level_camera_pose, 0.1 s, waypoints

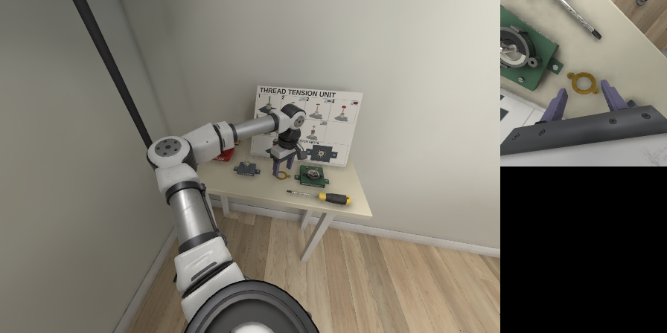R 129 461 490, 0 100 0, -80 -1 -59, 63. Base. Head 1 42. Camera 496, 0 67 74, 100 0 0
R532615373500600500420499441063 B500500500 E500500

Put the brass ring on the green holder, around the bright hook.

R532618373500600500420499441063 E499500
